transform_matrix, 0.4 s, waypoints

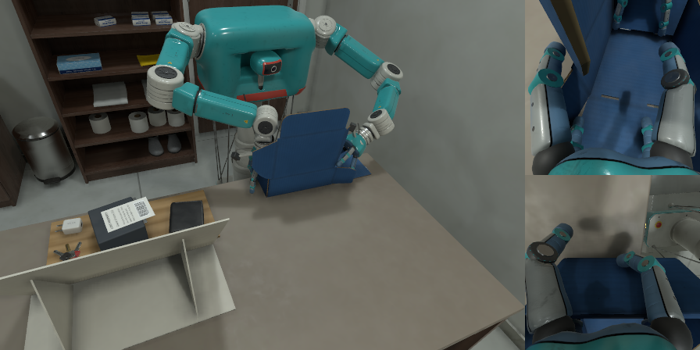R 482 -152 846, -1 0 -100, -66 75 0, 125, tips 0 -65 123, 16 0 124, 0 73 123, -73 0 122. L 520 85 876, 11 -85 -51, -64 -45 62, 126, tips 0 73 123, 73 0 123, 0 -71 123, -71 0 123. Base. Camera 1187 -490 1531, -68 33 -65, 39 92 6
right matrix: -0.749 -0.663 -0.006 0.482 -0.663 0.749 0.001 -0.152 0.003 0.005 -1.000 0.846; gripper: 0.125; thumb: 0.000 -0.065 0.123; index: 0.016 0.000 0.124; middle: 0.000 0.073 0.123; ring: -0.073 0.000 0.122
left matrix: 0.762 -0.639 0.109 0.520 -0.256 -0.452 -0.855 0.085 0.595 0.623 -0.508 0.876; gripper: 0.126; thumb: 0.000 0.073 0.123; index: 0.073 0.000 0.123; middle: 0.000 -0.071 0.123; ring: -0.071 0.000 0.123
base: 0.000 0.000 0.000

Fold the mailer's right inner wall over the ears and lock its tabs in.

right gripper: 0.095; thumb: 0.000 -0.049 0.124; index: 0.004 0.000 0.118; middle: 0.000 0.057 0.127; ring: -0.056 0.000 0.127
left matrix: 0.747 -0.653 0.126 0.516 -0.249 -0.451 -0.857 0.082 0.616 0.609 -0.499 0.862; middle: 0.000 -0.075 0.122; ring: -0.090 0.000 0.113
